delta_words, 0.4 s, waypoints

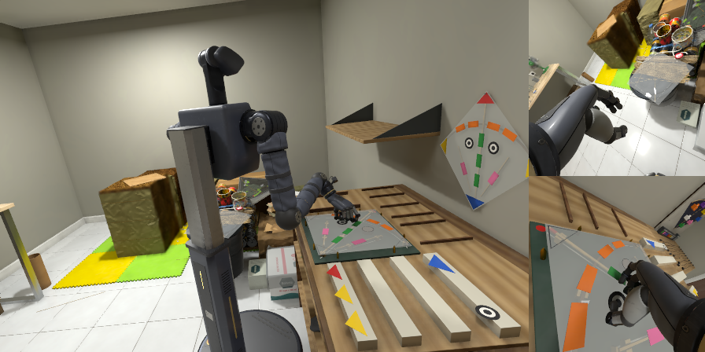R 304 551 1060, 7 100 -6, 72 -9 -69, 23, tips 16 20 107, 16 74 108, 6 43 74, -10 40 66, -22 39 60. L -285 364 1611, 0 100 0, 76 0 -65, 33, tips 15 -23 125, 24 -71 126, 6 -71 125, -10 -40 66, -21 -39 59. Base. Camera 1427, -3 27 96, 99 11 0

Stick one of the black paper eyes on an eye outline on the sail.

R left 5 up 4 near 4 tipaway 0 open 1t500500500i500501500m500500499r500500500l500500500 L right 1 open 1t500500500i500500500m500500500r500500500l500500500 B500500500
